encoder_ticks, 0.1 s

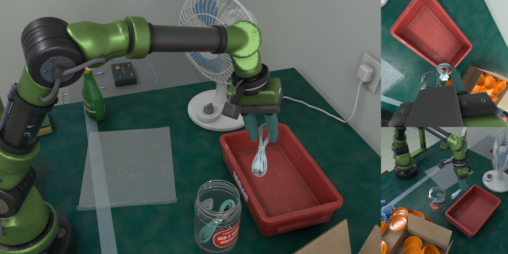R joints 22 25 32 83 -43 73 -59, 508 -11 980, 27 -10 -96, 77 -58 28, 31. Camera 198 -542 1490, 21 74 -64, 96 -28 0
2296,2329,2411,2993,1560,2874,1374,31

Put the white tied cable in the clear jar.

2418,2238,2434,3083,1721,2844,1364,27
